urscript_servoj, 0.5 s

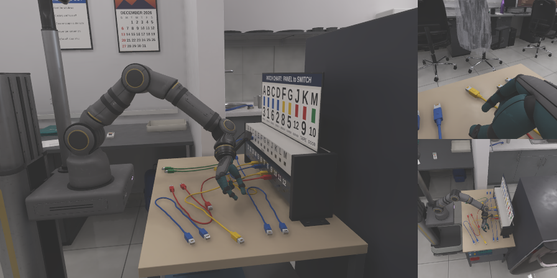R joints 6 40 -5 90 126 -62 -3, 515 -243 71, 45 -47 -76, -77 -64 -6, 13, tips 12 21 105, 12 58 105, 5 37 62. Torso joints 482. Base. Camera 352 -933 394, 12 97 -23, 99 -13 -3
servoj([0.1090, 0.6896, -0.0938, 1.5697, 2.1910, -1.0875, -0.0511])
rq_move(213)
set_thumb([0.012, 0.021, 0.105])
set_index([0.012, 0.058, 0.105])
set_middle([0.005, 0.037, 0.062])
set_torso([0.482])
set_base([0.000, 0.000, 0.0000])

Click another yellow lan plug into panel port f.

servoj([0.1949, 0.8887, -0.1784, 1.3892, 2.2938, -1.1883, -0.0083])
set_thumb([0.013, 0.021, 0.105])
set_middle([0.006, 0.037, 0.062])
